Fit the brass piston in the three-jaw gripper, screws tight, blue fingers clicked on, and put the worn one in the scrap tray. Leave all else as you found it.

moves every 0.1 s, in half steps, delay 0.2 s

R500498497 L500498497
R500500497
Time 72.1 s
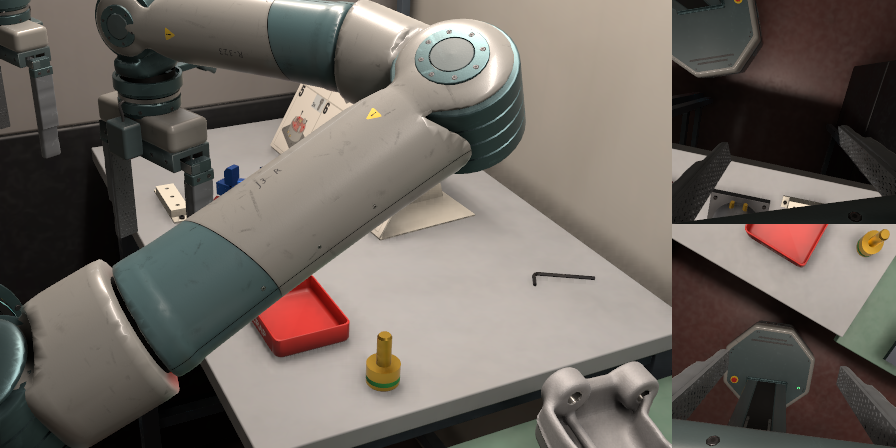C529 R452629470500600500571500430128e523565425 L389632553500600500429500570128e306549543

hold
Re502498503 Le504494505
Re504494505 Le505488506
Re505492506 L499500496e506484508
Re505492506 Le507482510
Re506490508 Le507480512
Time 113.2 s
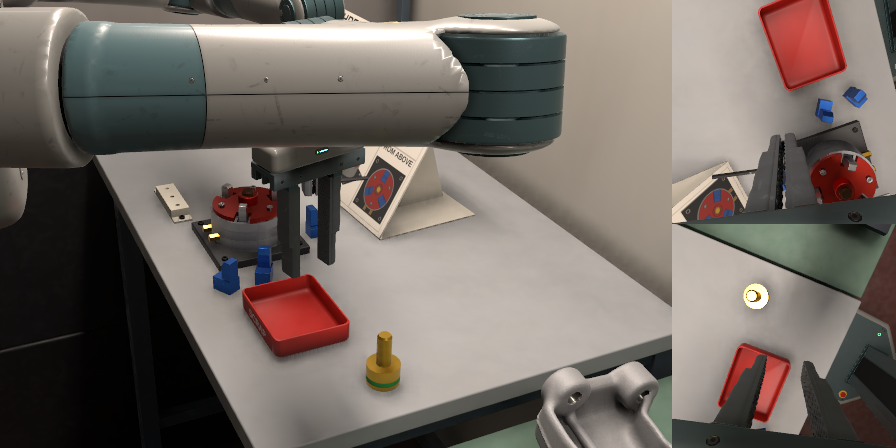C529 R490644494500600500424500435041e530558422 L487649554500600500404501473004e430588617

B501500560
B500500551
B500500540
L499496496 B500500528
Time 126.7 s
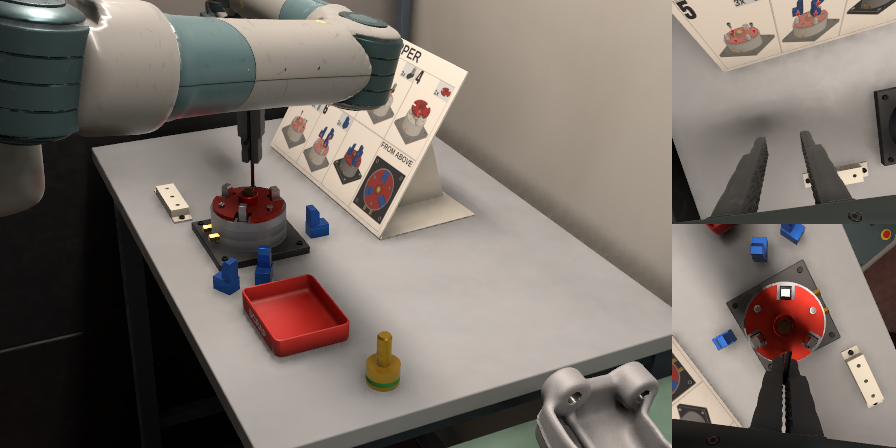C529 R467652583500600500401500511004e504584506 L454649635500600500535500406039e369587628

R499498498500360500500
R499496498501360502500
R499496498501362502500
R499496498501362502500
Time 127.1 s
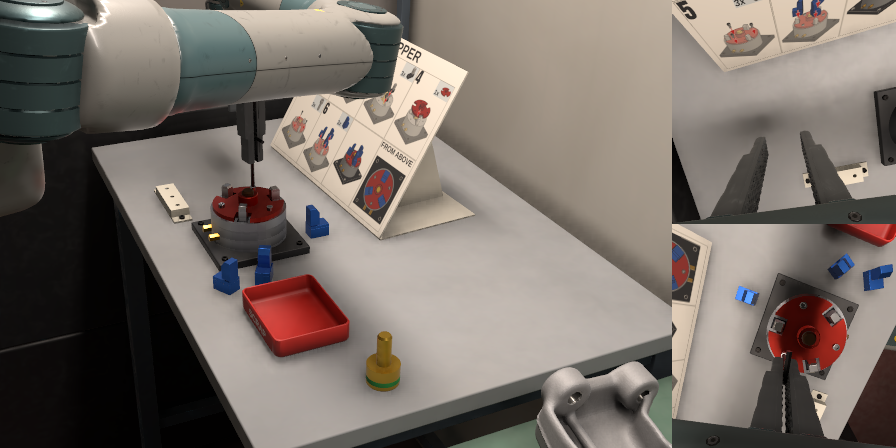C529 R468652583500600499434500425004e504580506 L454649635500600500535500406039e369587628

R499496498501362502500
R499496498501360502500
R499496498500362500500
R498496497500362500500
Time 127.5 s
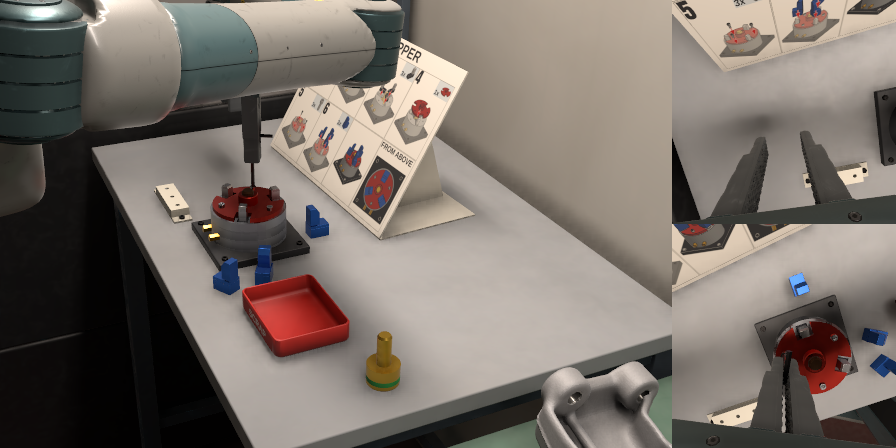C529 R468652583500600500514500401004e504577507 L454649635500600500535500406039e369587628

R498496497500362500500
R498496497501360502500
R498496497500360500500
R498496497500362500500
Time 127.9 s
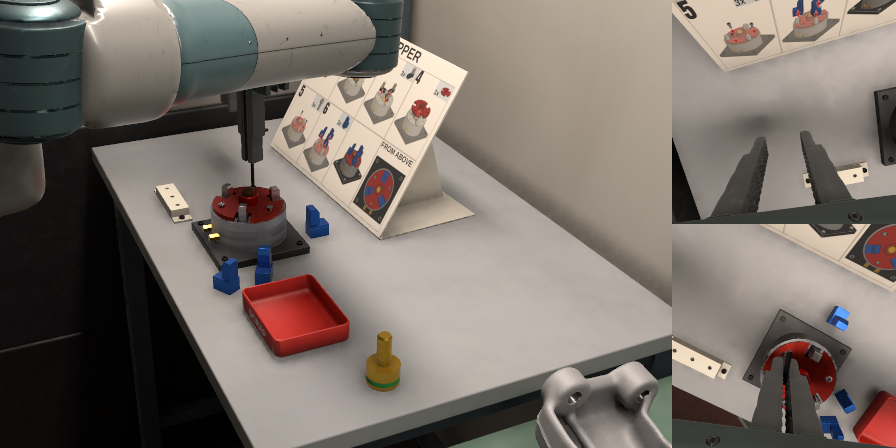C529 R467652583500600500584500445004e504575507 L454649635500600500535500407039e369587628

R499496496500370500500
R500496497500408500500
hold
hold
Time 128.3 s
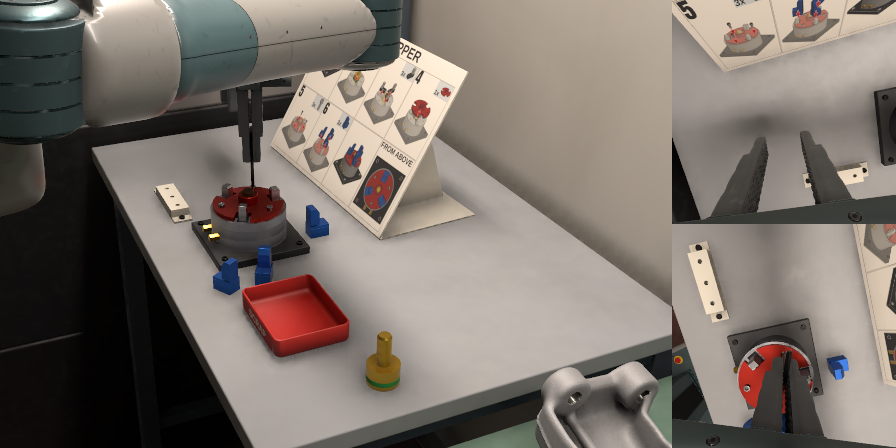C529 R467652583500600500598500519004e504573507 L454649635500600500535500406039e369587628

hold
hold
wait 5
R500490497502510499500
R500484497502526499500
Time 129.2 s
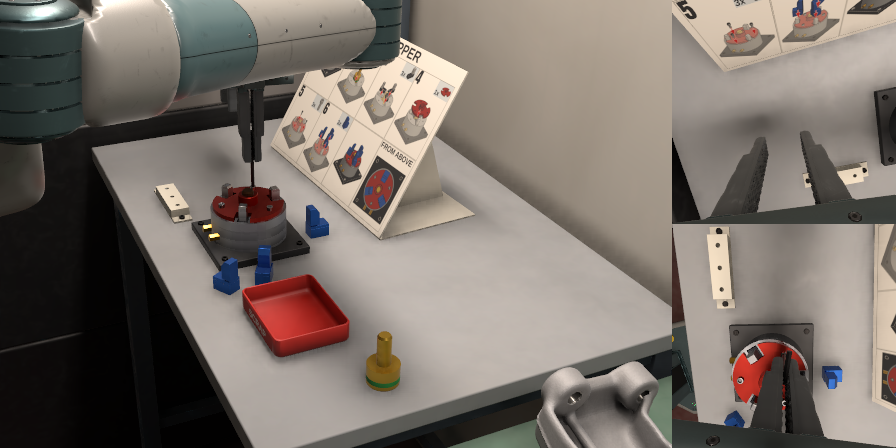C529 R467652583500600500597500525004e504573508 L454649635500600500535500406039e369587628

R502484496500562500500
R499492496500598500500e497514500
R499498496500624500500
R499500496500632500500
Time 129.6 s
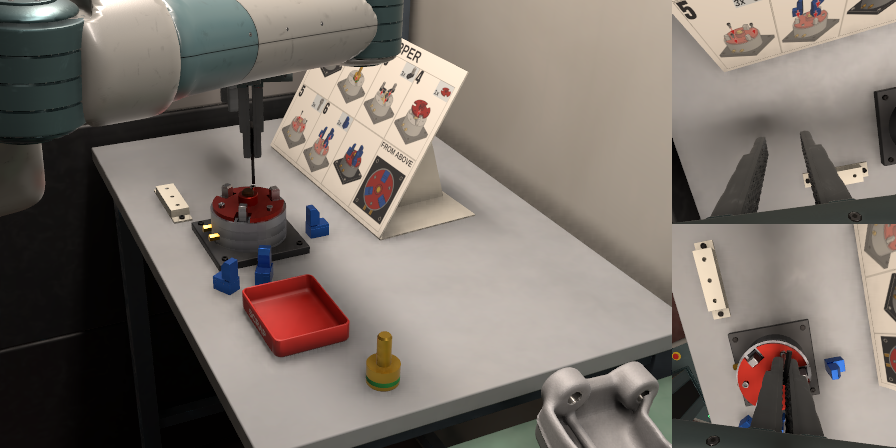C529 R468650583500600500600500492004e505573507 L454649635500600500535500406039e369587628

R500498497500634500500
R499498496500634500500
R499498496500634500500
R499498496500634500500
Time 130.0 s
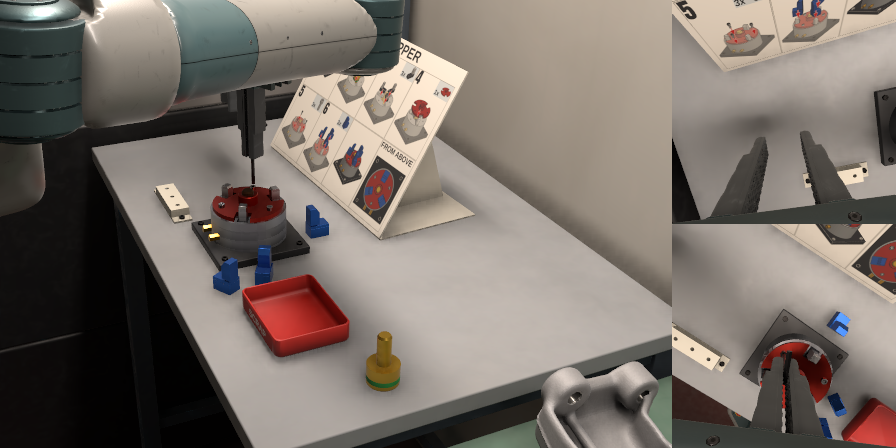C529 R468650583500600500562500422004e505575507 L454649635500600500535500406039e369587628

R499498496500634500500
R499498496500634500500
R499498496500634500500
R499498496500634500500
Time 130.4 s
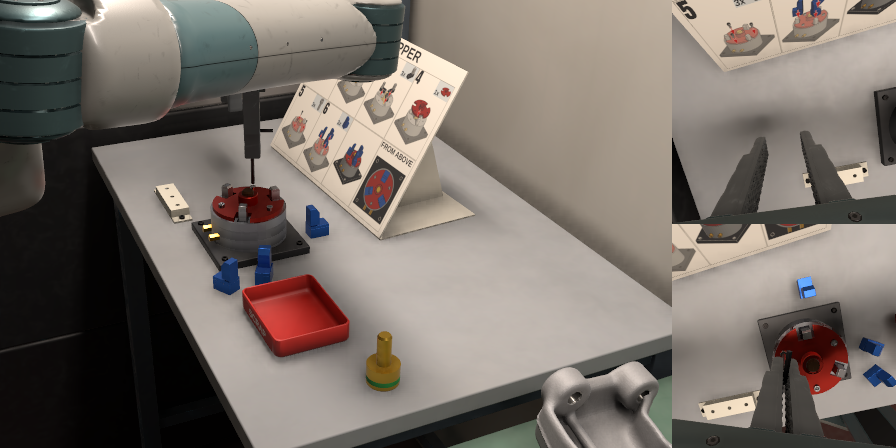C529 R468650583500600499484499401004e505577507 L454649635500600500535500406039e369587628

R499498496502634499500
R498498497502634499500e494522502
R498498497500634500500
R499498498500636500500
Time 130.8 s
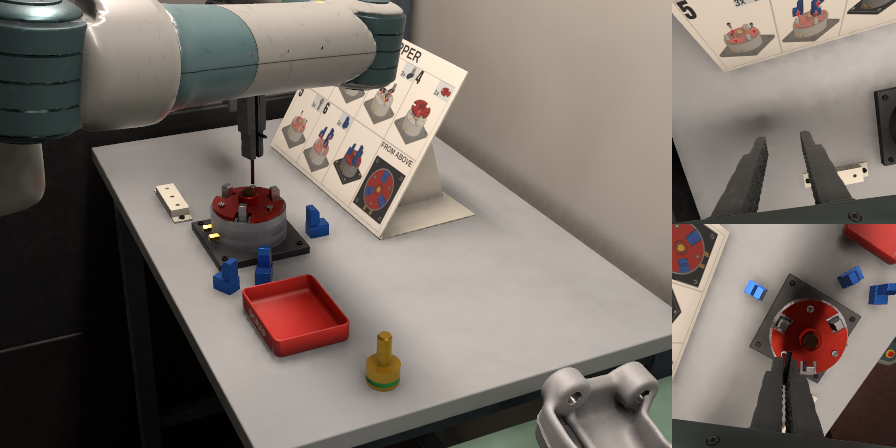C529 R468650583500600500423500436004e505579506 L454649635500600500535500406039e369587628

R500498497500636500500
R500498497499638498500
R499498496499638498500
R498498497500640500500
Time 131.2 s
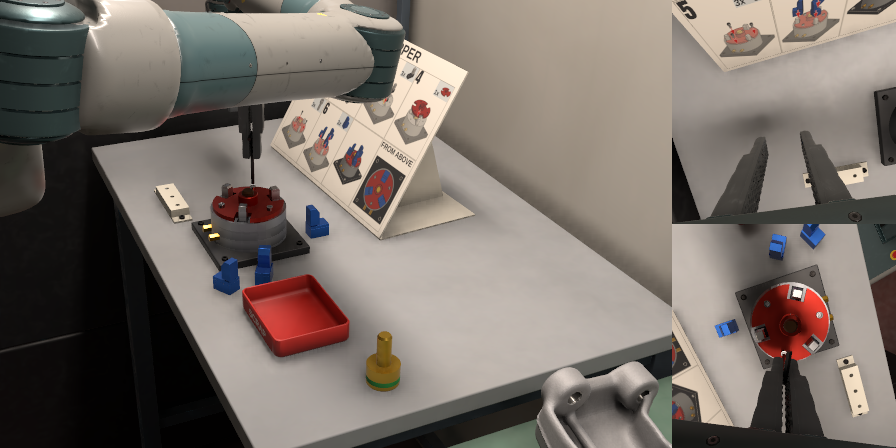C529 R468650583500600500403500525004e504583506 L454649635500600500535500406039e369587628

R498498497500640500500e490528500
R499496498500642500500
R499498496499642498500
R499498498499642498500
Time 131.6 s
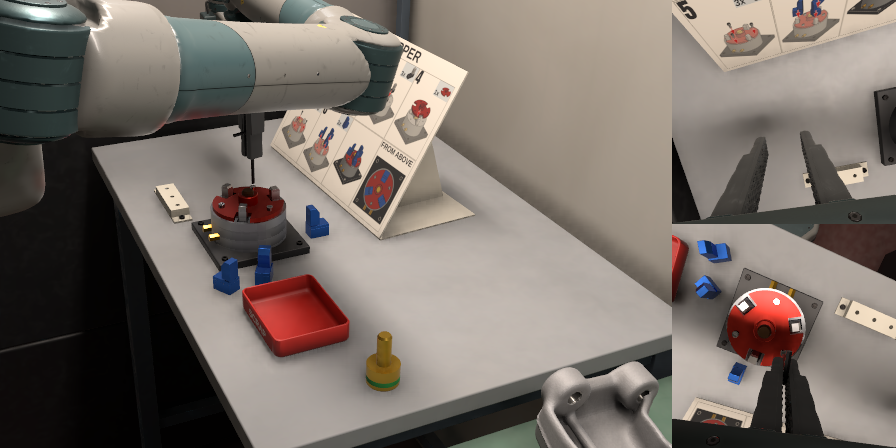C529 R467650583499600500447500585004e503586505 L454649635500600500535500406039e369587628

R499500498499626498500
R498506497500582500500
R500508497500524500500
R499506496500456500500
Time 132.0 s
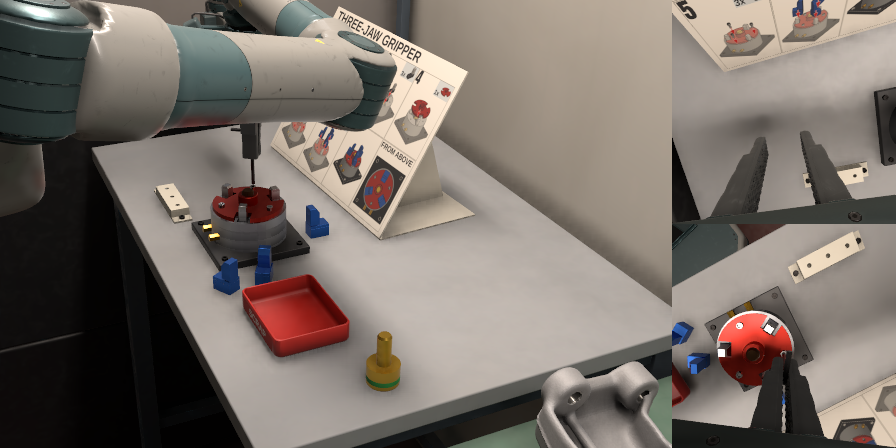C529 R467650583500600500530500595004e501591505 L454649635500600500535500406039e369587628

R499502496500406500500
R500500497502376499500
R500500497503368500500
R500500497503366500500
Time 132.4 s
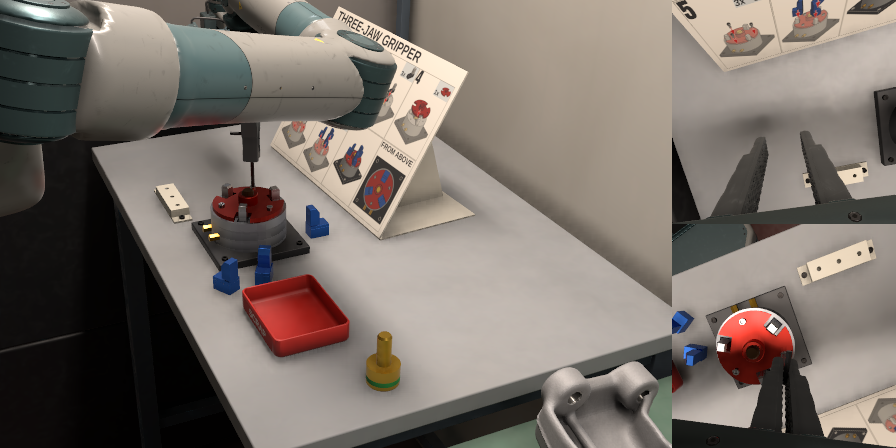C529 R467651583500600500488500599004e502589506 L454649635500600500535500406039e369587628

R500500497502366499500
R500500497502366499500e501486504
R500500497500366500500
R500500497500366500500
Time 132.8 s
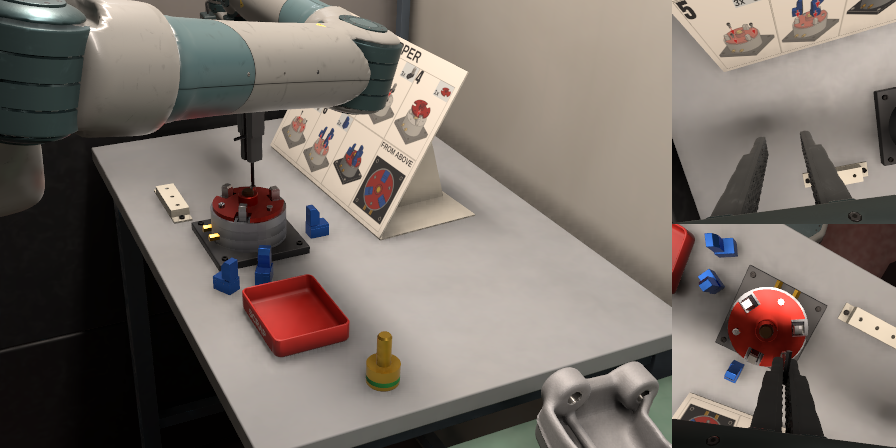C529 R467651583500600500418500558004e503585506 L454649635500600500535500406039e369587628

R500500497501364502500
R500500497503364500500
R500500497501366502500
R500498497500366500500
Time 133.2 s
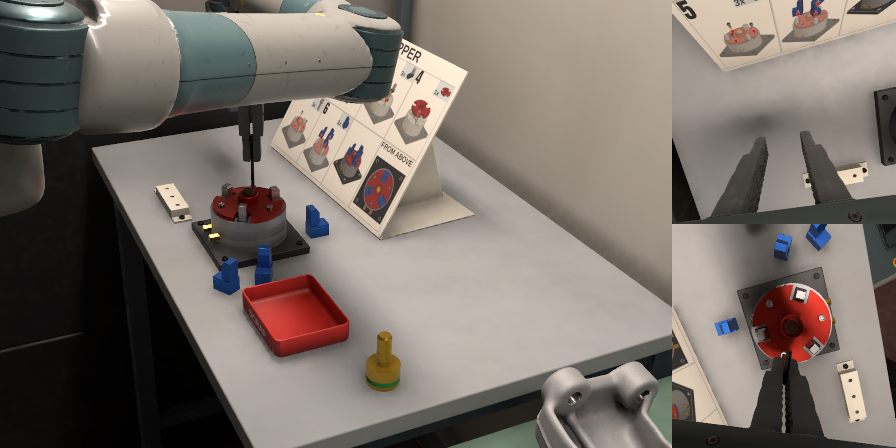C529 R468651583500600500402500478004e504582506 L454649635500600500535500406039e369587628

R500498497500366500500
R500500497502366499500
R500500497502366499500
R500500497500366500500
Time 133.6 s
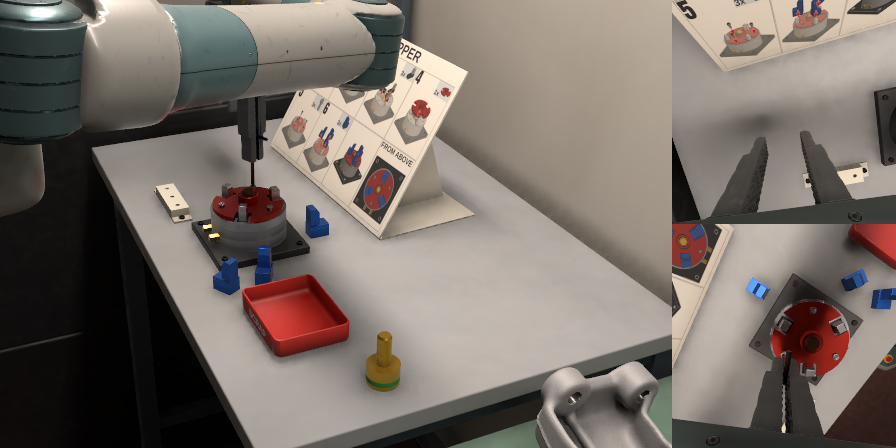C529 R468651583500600500450500413004e505578506 L454649635500600500535500406039e369587628

R499500498500366500500
R499498498500364500500
R499498498500364500500
R500498497500366500500
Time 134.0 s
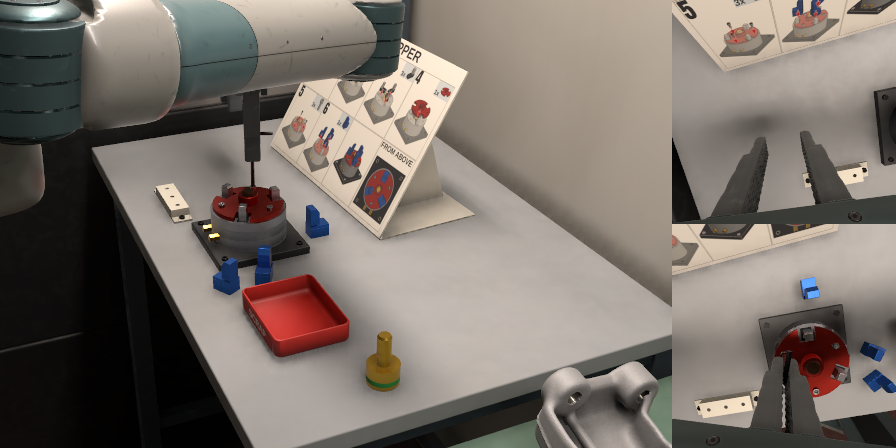C529 R468651583500600500530500405004e505576507 L454649635500600500535500407039e369587628

R500500497500366500500
R500500497502366499500
R499498496502366499500
R500498497502366499500
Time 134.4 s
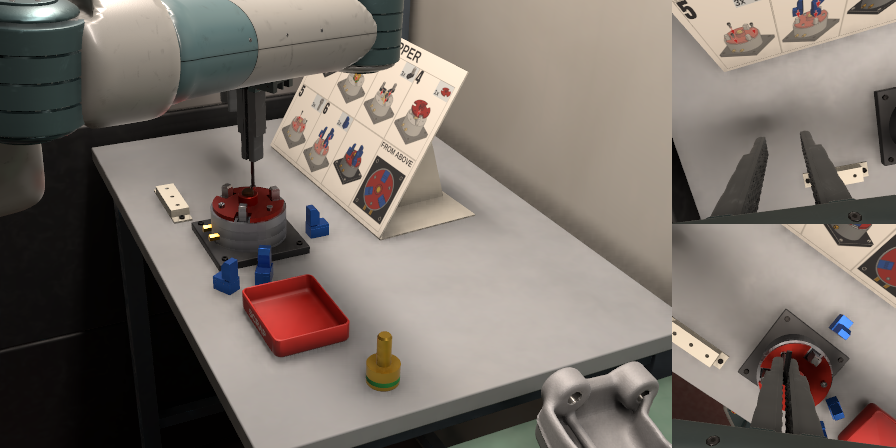C529 R468651583499600500591500458004e505574507 L454649635500600500535500406039e369587628

R500498497500378500500
R500500497499420498500
hold
hold
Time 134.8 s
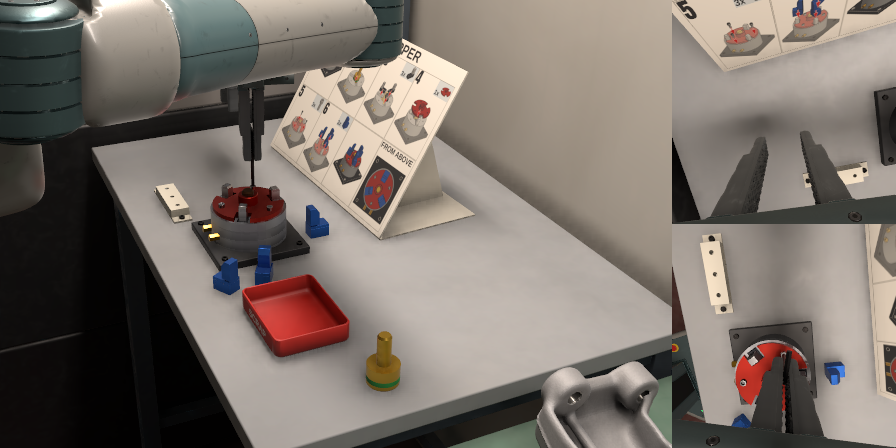C529 R467651583499600500596501529004e505572507 L454649635500600500535500407039e369587628

R500500497502498499500
hold
hold
R500494497500512500500
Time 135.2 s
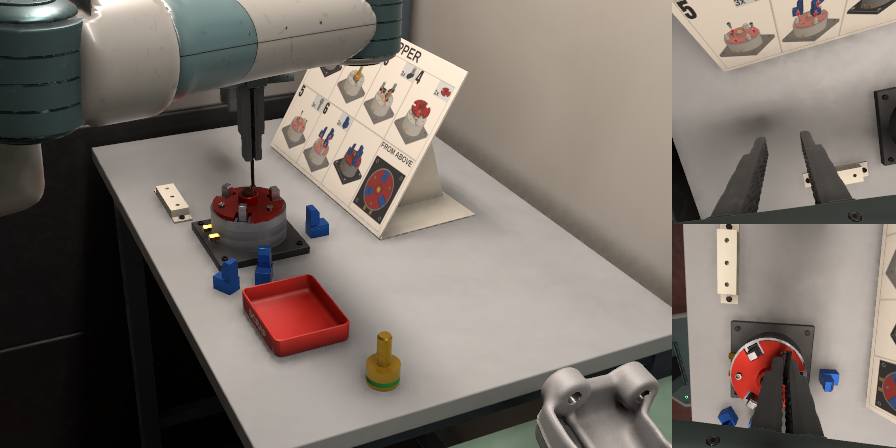C529 R467651583500600500594500533004e505572507 L454649635500600500535500406039e369587628

R500488497500528500500
R500488497500564500500e497506502
R499490496500600500500e497512502
R499496496500624500500
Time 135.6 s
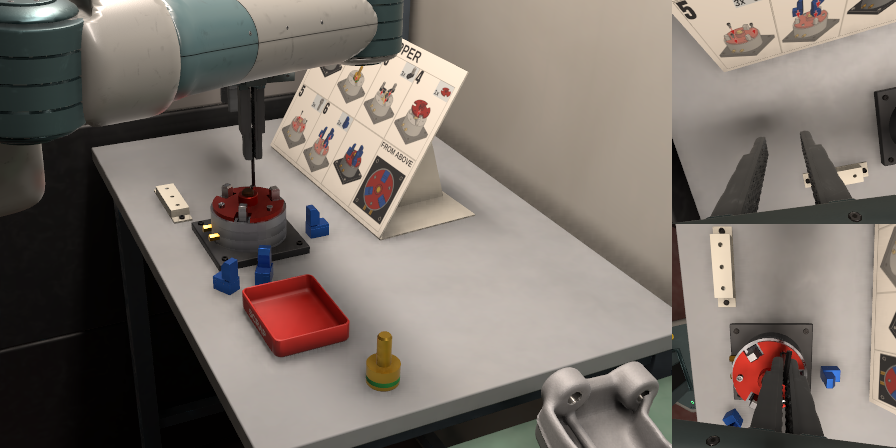C529 R468650583500600500598500517004e505572507 L454649635500600500535500406039e369587628

R499498496499632498500
R500498497500634500500
R499498498500634500500
R499498496500634500500
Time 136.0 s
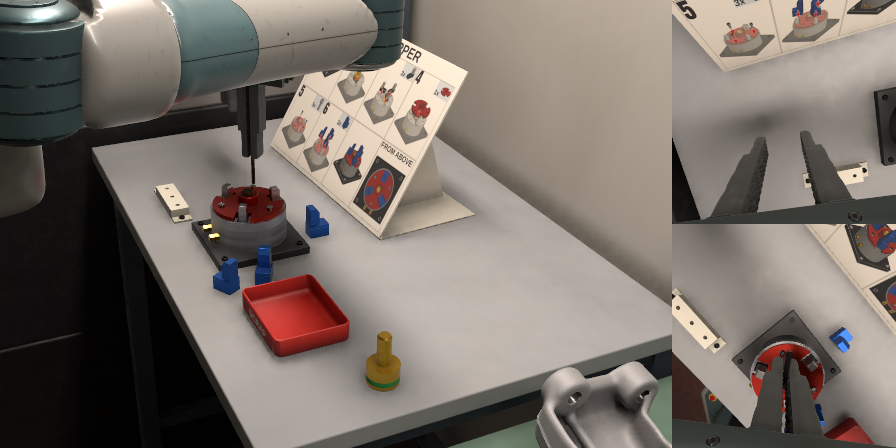C529 R468650583500600500582500443004e505574507 L454649635500600500535500406039e369587628

R499498496500634500500
R499498496500634500500
R499498496500634500500
R499498496500634500500
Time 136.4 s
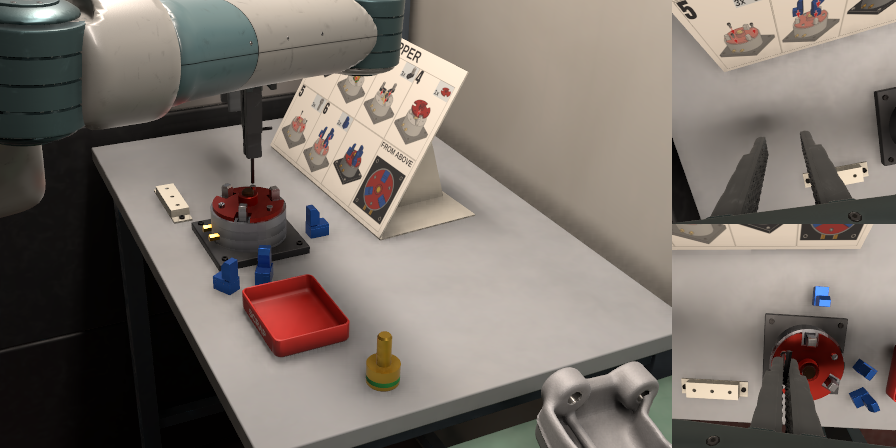C529 R468650583500600500513500401004e505575507 L454649635500600500535500407039e369587628

R499498496500634500500e496520501
R499498496500634500500
R499498496500634500500
R500498497499634498500
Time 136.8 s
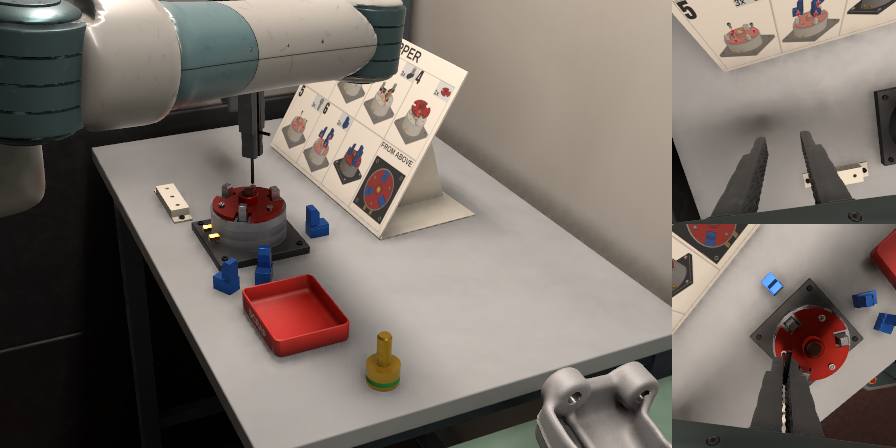C529 R468650583499600500436499423004e505578506 L454649635500600500535500406039e369587628

R499498498499636498500
R499498498499636498500
R498496497502634499500
R498498497502634499500e494522499
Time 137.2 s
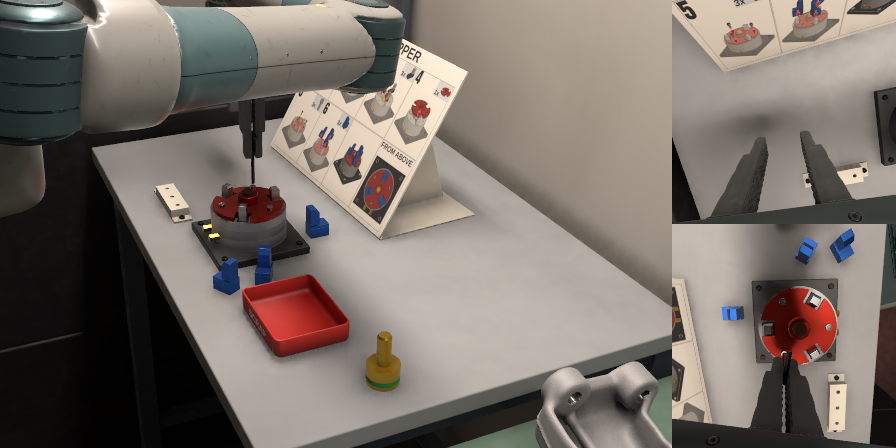C529 R468650583499600499400499497004e504580506 L454649635500600500535500406039e369587628

R499498496500634500500
R499498496500634500500
R498498497499636498500
R499498498499638498500
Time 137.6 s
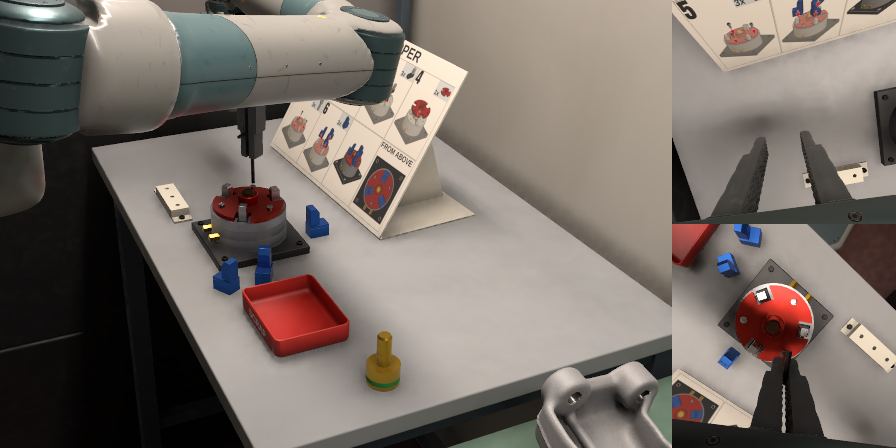C529 R468650583499600500430499571004e504584506 L454649635500600500535500406039e369587628

R499498498500640500500
R500500497500634500500e487530502
R499504496500594500500
R499508496499540498500
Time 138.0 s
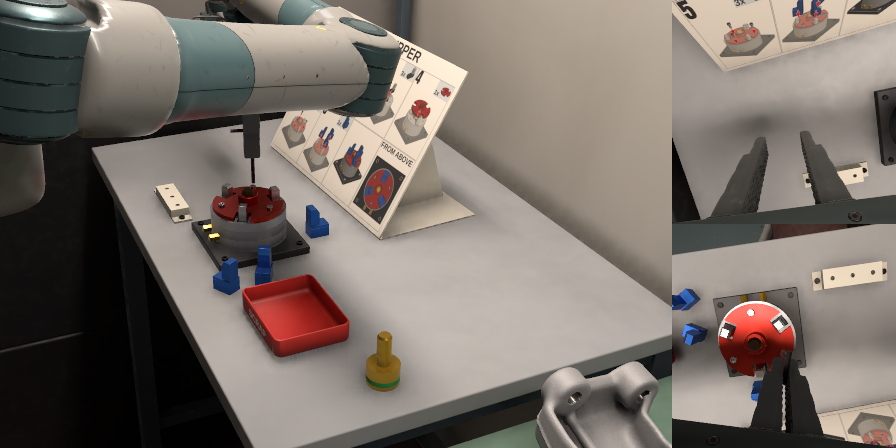C529 R467650583500600500507500600004e503588505 L454649635500600500535500406039e369587628

R498508497500468500500
R499504498500412500500
R500502497501376502500
R500500497501364502500
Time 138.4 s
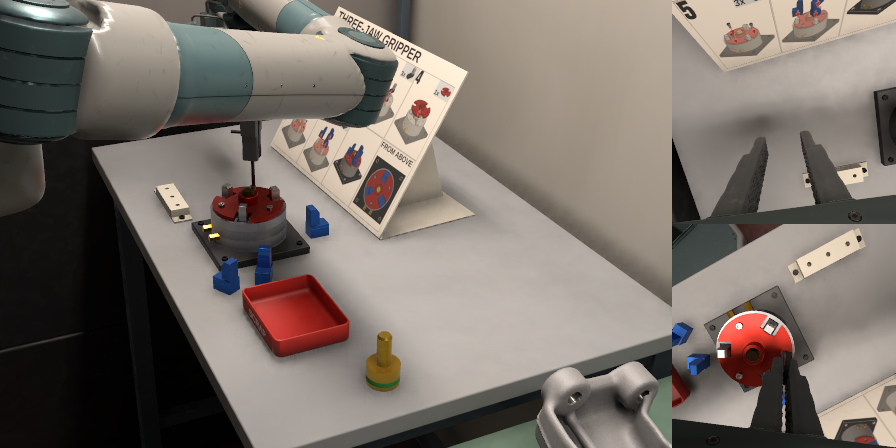C529 R467651583500600500504500600004e502588506 L454649635500600500535500406039e369587628

R500500497503362500500
R500500497502364499500
R500498497502364499500
R500500497502364499500
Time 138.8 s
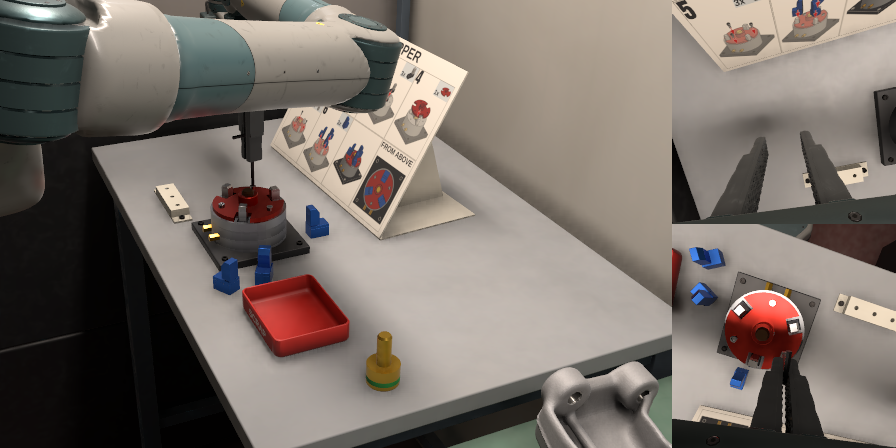C529 R467651583499600500428500570004e503584506 L454649635500600500535500406039e369587628

R500500497503364500500
R500498497501362502500
R500496497501362502500
R500496497500364500500
